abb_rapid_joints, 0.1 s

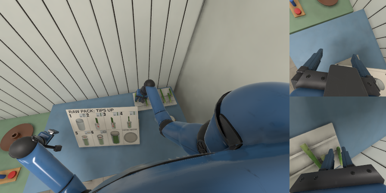R joints 7 20 79 22 -88 16, 610 -196 62, 24 34 -91, 31 86 41, 26. L joints 24 1 127 0 -98 19, 471 390 188, 45 20 -87, 64 -75 16, 94. Torso joints 753. Base. Camera 97 -30 830, 54 -24 -80, -41 -91 0
T_ROB_R: MoveAbsJ [6.8,20.5,79.0,21.7,-87.6,15.9], vmax, fine, tool0;
T_ROB_R: g_MoveTo 26.1;
T_ROB_L: MoveAbsJ [24.0,1.2,126.8,0.0,-98.3,19.0], vmax, fine, tool0;
T_ROB_L: g_MoveTo 94.0;
Set_torso [752.7];
Set_base [0.0,0.0,0.0];

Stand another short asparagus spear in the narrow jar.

T_ROB_R: MoveAbsJ [6.0,21.1,75.0,21.6,-83.9,15.8], vmax, fine, tool0;
Set_base [0.1,-0.1,0.0];
